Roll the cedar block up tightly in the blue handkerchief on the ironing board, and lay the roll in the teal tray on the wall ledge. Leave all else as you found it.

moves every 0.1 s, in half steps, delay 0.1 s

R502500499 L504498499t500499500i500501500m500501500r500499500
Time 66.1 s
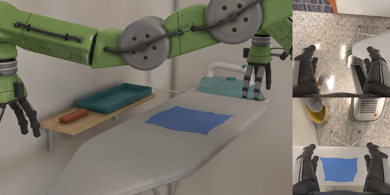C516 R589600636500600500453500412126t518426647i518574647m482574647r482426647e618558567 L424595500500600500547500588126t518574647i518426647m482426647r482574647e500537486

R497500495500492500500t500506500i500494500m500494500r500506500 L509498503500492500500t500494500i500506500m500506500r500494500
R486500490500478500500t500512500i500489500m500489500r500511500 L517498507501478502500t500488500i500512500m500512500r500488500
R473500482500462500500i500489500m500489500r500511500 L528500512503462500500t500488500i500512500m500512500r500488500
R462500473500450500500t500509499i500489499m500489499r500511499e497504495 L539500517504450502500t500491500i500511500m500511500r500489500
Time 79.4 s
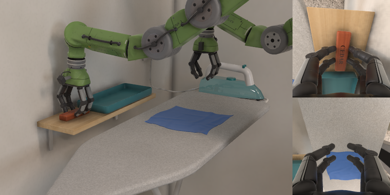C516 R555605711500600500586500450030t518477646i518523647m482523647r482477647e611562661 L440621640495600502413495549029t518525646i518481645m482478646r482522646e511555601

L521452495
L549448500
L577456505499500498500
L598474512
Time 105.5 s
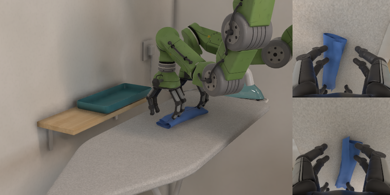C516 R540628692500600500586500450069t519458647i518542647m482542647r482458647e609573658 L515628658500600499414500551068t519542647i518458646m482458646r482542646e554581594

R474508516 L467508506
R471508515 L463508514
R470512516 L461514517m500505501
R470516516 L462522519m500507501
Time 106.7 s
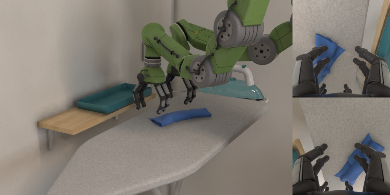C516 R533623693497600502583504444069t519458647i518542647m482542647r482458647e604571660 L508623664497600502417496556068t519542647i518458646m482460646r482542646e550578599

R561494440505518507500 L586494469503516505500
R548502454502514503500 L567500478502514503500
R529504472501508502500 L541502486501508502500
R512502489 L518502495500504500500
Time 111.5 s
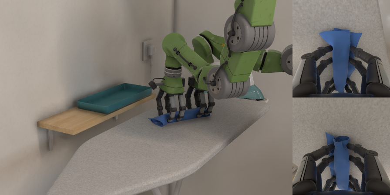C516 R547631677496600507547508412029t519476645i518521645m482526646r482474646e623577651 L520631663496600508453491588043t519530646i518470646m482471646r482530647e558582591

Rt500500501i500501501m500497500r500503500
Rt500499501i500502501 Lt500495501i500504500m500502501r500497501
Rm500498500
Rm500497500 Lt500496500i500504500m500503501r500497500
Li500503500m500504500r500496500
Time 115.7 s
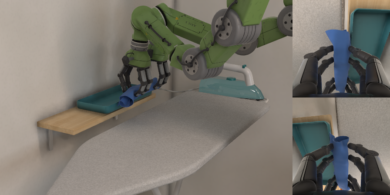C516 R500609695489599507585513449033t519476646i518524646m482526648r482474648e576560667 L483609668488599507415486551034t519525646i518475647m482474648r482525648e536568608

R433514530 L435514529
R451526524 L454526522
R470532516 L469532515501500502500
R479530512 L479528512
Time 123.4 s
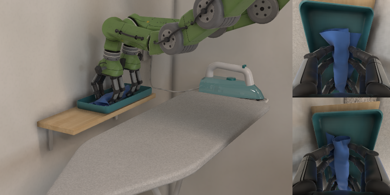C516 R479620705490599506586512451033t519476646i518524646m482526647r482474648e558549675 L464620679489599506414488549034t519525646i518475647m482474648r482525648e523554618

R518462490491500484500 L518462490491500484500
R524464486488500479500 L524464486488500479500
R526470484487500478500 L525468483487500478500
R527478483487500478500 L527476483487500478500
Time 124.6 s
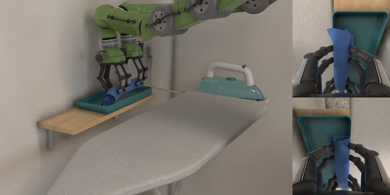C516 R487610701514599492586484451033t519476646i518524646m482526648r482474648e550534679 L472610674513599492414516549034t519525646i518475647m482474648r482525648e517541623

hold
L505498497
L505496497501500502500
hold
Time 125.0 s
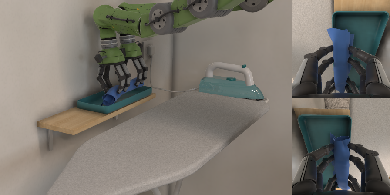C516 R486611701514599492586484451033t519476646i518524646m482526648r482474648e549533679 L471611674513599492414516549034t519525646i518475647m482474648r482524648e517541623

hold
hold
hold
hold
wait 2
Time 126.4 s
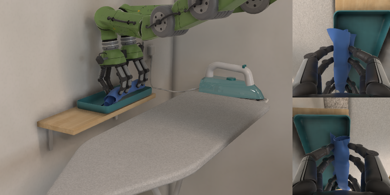C516 R488613700515599492586483451033t519476646i518524646m482526648r482474648e550535678 L473613673514599491414516549034t519525646i518475647m482474648r482525648e518543622

R502512499501500502500 L500510500501500502500
R495506503503500505500 L494506502503500505500
R490504507504500509500 L489504505505500507500
R490506507504500509500 L487506506506500508500
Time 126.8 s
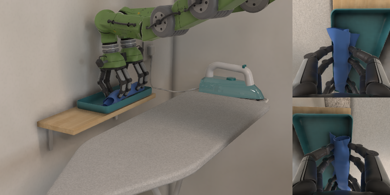C516 R486615701512599493586487451033t519476646i518524646m482526648r482474648e550536678 L471615674512599493414514549034t519525646i518475647m482474648r482525648e517543623

R489506508506500508500 L487506506506500508500
R487506506506500508500 L489508505506500508500
R489506505504500509500 L486506505504500509500
R489506505504500509500 L489506505504500509500
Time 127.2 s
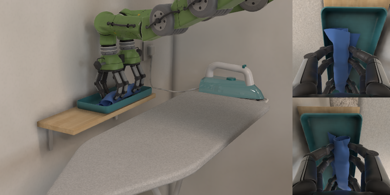C516 R482617703506600496587493451033t519476646i518524646m482526648r482474648e550537679 L467617676506600496413507549034t519525646i518475647m482474648r482524648e517541623

R490506507506500508500 L489504505506500508500
R490504507506500508500 L489506505506500508500
R492504506505500511500 L491504504507500510500
R493504505505500511500 L492504503505500511500
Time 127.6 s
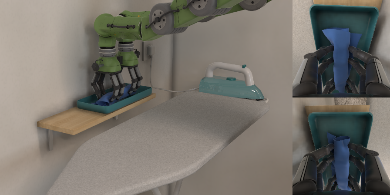C516 R479619705499600500587501451033t519476646i518524646m482526648r482474648e551539678 L464619679500600500413500549034t519525646i518475647m482474648r482524648e517542623

R497504502505500511500 L494504502505500511500
R497502502507500510500 L496502501505500511500
R501504502506500508500 L499502498507500510500
R503500500505500507500 L500500497506500508500
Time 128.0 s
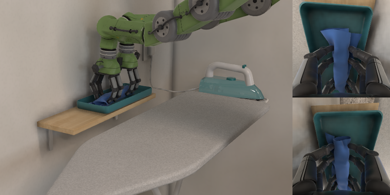C516 R477620706493600504587508451033t519476646i518524646m482526648r482474648e554545677 L462620680492600504413491549034t519525646i518475647m482474648r482524648e520548621

hold
R503500498501500502500
hold
hold
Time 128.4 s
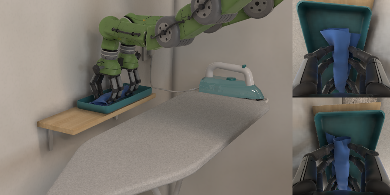C516 R477620706491599505586510451033t519476646i518524646m482526648r482474648e555547676 L462620680490599505414489549034t519525646i518475647m482474648r482524648e521550620

hold
hold
hold
hold
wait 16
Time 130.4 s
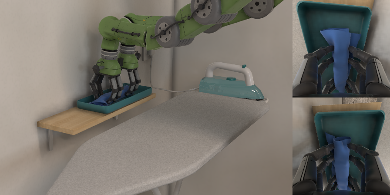C516 R477620706491599505586510451033t519476646i518524646m482526648r482474648e555547676 L462620679491599505414489549034t519525646i518475647m482474648r482524648e521550620

hold
hold
hold
hold
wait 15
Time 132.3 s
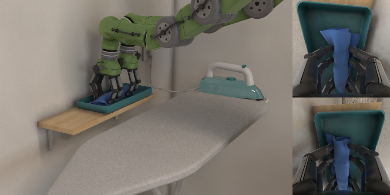C516 R477620706491599505586510451033t519476646i518524646m482526648r482474648e555547676 L462620679491599505414489549034t519525646i518475647m482474648r482524648e521550620

hold
hold
hold
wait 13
R508490497491500501500 L507490493504500492500
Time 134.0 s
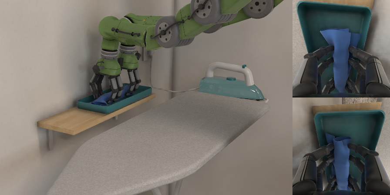C516 R477620706491599505586510451033t519476646i518524646m482526648r482474648e555547676 L462620679491599505414489549034t519525646i518475647m482474648r482525648e521550620

R512482496482500503500 L509482489510502486500
R518474495474500501500 L514474485514502478500
R526470492467498498500 L521470481517502471500
R531470488463500499500 L525470480517500469500
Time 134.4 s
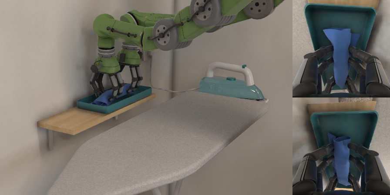C516 R480616705491599487587502450033t519476646i518524646m482526648r482474648e557545681 L465616677506599514413498549034t519525646i518475647m482474648r482524648e519552615

R534474486463500499500 L527474479517500469500
R531480485467500501500 L525480480518498470500
R526488489471502503500 L522488482519498475500
R519494492481502504500 L514492488514500485500
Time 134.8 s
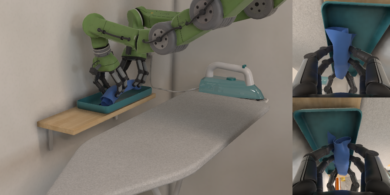C516 R486612702489593464586491450033t519476646i518524646m482526648r482474648e560545686 L470612674525593527413509549034t519525646i518475647m482474648r482524648e516554609

hold
hold
hold
hold
hold
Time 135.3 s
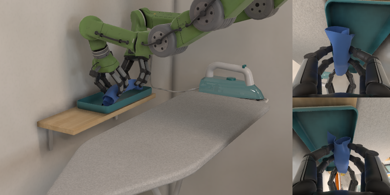C516 R486612701488591461586490450033t519476646i518524646m482526648r482474648e561546687 L471612674527592529414510549034t519525646i518475647m482474648r482524648e516555608

hold
R506498498
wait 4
Rt500493500i500504500
hold
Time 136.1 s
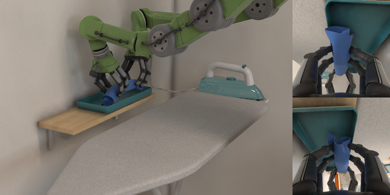C516 R486612701488591461586490450034t519474646i518525646m482526648r482474648e561546687 L471612674527592529414510550034t519525646i518475647m482474648r482524648e516555609

Rt500493500i500504500
Rt500493500i500505500
Rt500493500i500505500
Rt500495500
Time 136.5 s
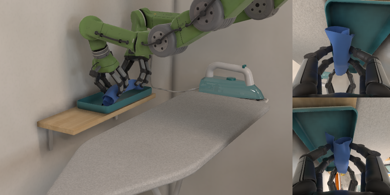C516 R486612701488591461586490450050t519465646i518530646m482526648r482474648e561546687 L471612674527592529414510550034t519525646i518475647m482474648r482524648e516555609

hold
hold
hold
R516488489509498489500 L516488491485502503500
R531480478520496479500 L533480484472502505500
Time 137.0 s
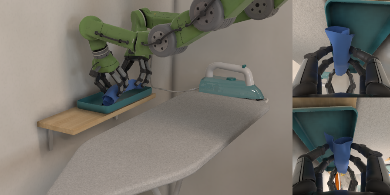C516 R488611701492593463586488451054t519463646i518532646m482526648r482474648e561546686 L472611673527593525414511549034t519525646i518475647m482474648r482524648e516555609

R544480469523496474500 L549480476466504507500
R554486462524494471500 L560488470463506506500
R556494458524492471500 L561494469463506506500
R553504461523492474500 L557502473467506506500
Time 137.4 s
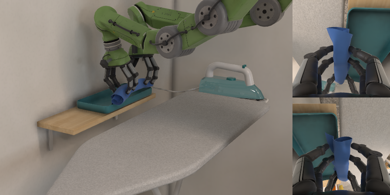C516 R498609695510598480585481451054t519463646i518532646m482526648r482474648e563548677 L482609667522598501414519548034t519525646i518475647m482474648r482524648e524557613

R538512471516496481500 L542510480476506504500
R520514483509498489500 L525514487485504503500
R499510498 L503510500
R482506510 L484504511
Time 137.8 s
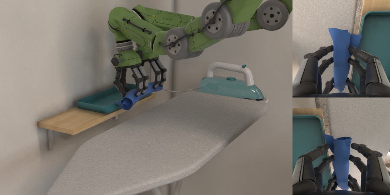C516 R503611692519597489584478451054t519463646i518532646m482526648r482474648e564550672 L487611664519597489415522548034t519525646i518475647m482474648r482524648e527558615

R471500518 L469500519
R465498520502500503500 L465500520501500502500
R465502520503500505500 L465500520503500505500
R467506518503500508500 L467504518505500507500
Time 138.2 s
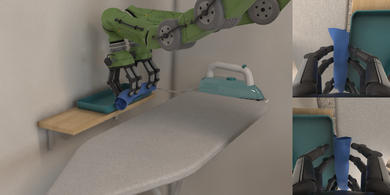C516 R495612696519598489585478451054t519463646i518532646m482526648r482474648e556544676 L479612669519598489415522548034t519525646i518475647m482474648r482524648e521551619

R468506517504500509500 L468508517506500508500
R469508519505500511500 L470508516507500510500
R473510517505500511500 L474510516508500511500
R476510514507500510500 L476510514506500513500
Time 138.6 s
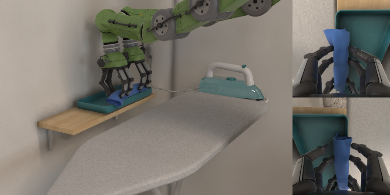C516 R488615700513599492586485451054t519463646i518532646m482526648r482475648e552540678 L472615673513599493414515549034t519525646i518475647m482474648r482524648e518544622

R481508511508500511500 L479510512506500513500
R482508510506500513500 L482508510508500511500
R487510509506500513500 L486508508507500510500
R487508509506500513500 L486508508506500513500
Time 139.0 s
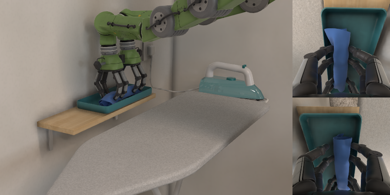C516 R483617703505600497587494451054t519463646i518532646m482526648r482475648e551540678 L467617676505600497413506549034t519525646i518475647m482474648r482524648e517543623

R489510508506500513500 L487508506506500513500
R489506508506500513500 L489508505506500513500
R492506506508500511500 L491506504508500511500
R495506503507500510500 L492504503508500511500
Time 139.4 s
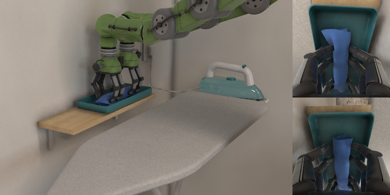C516 R479620706497600502587504450054t519463646i518532646m482526648r482475648e553544677 L464619679497600501413497549034t519525646i518475647m482474648r482524648e519546621

R498502501506500508500 L497504500505500511500
R500502500503500508500 L499502498503500508500
L500500497502500503500
R502500499501500502500 Lr500494499
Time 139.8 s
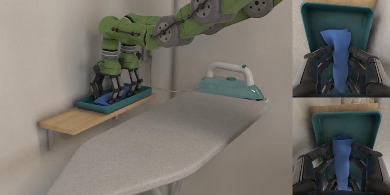C516 R478620706492600504586509451054t519463646i518532646m482526648r482475648e556548676 L463620679492600504413490549034t519525646i518475647m482474648r482524648e521550620

hold
R503498498
hold
Rt500503500i500502500m500509499r500490498 Lt500502500i500498500m500500499r500503498
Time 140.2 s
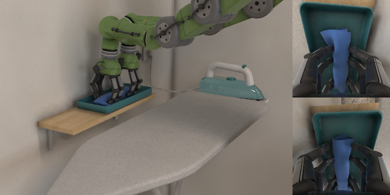C516 R478620706492600504587509451054t519463646i518532646m482526648r482475648e556548676 L462620679492600505413490549034t519525646i518475647m482474648r482524648e521550620

Rt500501500i500504500m500513499r500487498 Lt500507500i500492500m500494498r500509498
Rt500501500m500514498r500485497 Lt500511500i500489500m500488498r500515497
Ri500502500m500506499r500494499 Lr500513499
Rm500501500r500499500 Lm500494500r500506500
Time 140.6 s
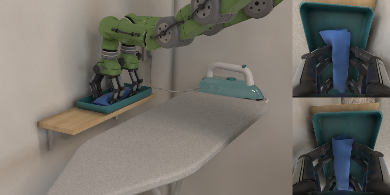C516 R478620706492600504587509451056t519464646i518536646m482538646r482462646e556548676 L462620679492600504413491549052t519534647i518467647m482465646r482536646e521551620

Rm500498501r500502501
Rr500502501 Lr500498501
hold
hold
Lm500501500
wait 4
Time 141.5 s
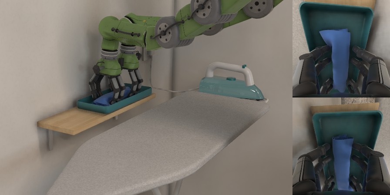C516 R478620706492600505586509451056t519464646i518536646m482536647r482464647e556548676 L462620679492600505413491549056t519536646i518465647m482464646r482536647e521551620

R504494499 L503494498
R506480498 L505480497
R508460497 L507460495
R509444496 L510444493
R513436494 L510436490
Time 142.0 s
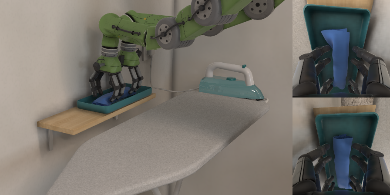C516 R479615706491600505586510451056t519464646i518536646m482536647r482464647e557549676 L463615679491600505413490549056t519536646i518465647m482464646r482536647e522552619

R526430492 L518432480
R538430491 L524428471
R549430490 L531428461
R552434491 L534434457
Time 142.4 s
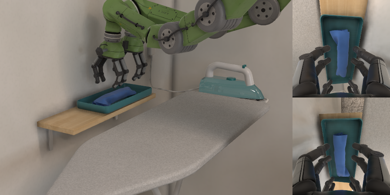C516 R484601705491599505586510451056t519464646i518536646m482536647r482464647e563552674 L467600674491599505413490549056t519536646i518464647m482464646r482536647e525556615

R546446492 L530448462
R535462495 L521462473
R519482499e503492500 L512478486e498502501
R506494501
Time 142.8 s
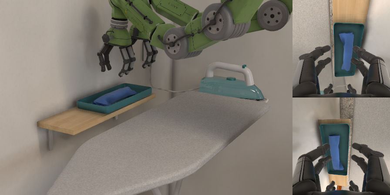C516 R493590703491599505586511451056t519464646i518536646m482536647r482464647e567552673 L472590668491599505413489549056t519536646i518464647m482464646r482536647e527558613

L500500500
hold
hold
hold
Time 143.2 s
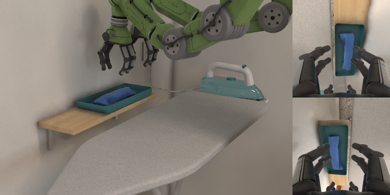C516 R492590704492600504586509451056t519464646i518536646m482536647r482464647e566552673 L472590668492600505413491549056t519536646i518464647m482464646r482536647e527558613

L504496495
L504496495
hold
hold
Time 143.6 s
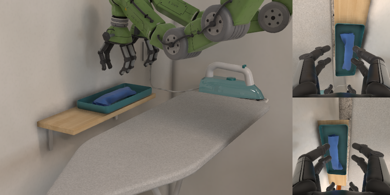C516 R493590703492600505587509451056t519464646i518536646m482536647r482464647e566551673 L472590667492600505413490549056t519536646i518464647m482464646r482536647e527558613

hold
hold
hold
hold
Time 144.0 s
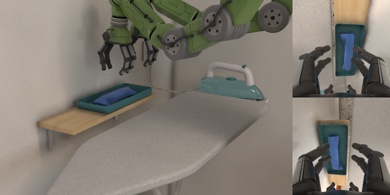C516 R493590703492600504587509451056t519464646i518536646m482536647r482464647e566552673 L472590667492600505413491549056t519536646i518464647m482464646r482536647e527558613

hold
hold
hold
hold
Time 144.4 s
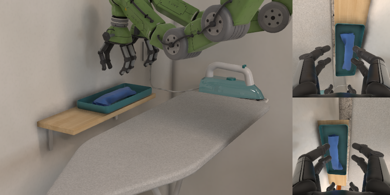C516 R493590703492600505587509451056t519464646i518536646m482536647r482464647e566552673 L472590667492600505413490549056t519536646i518464647m482464646r482536647e527558613

hold
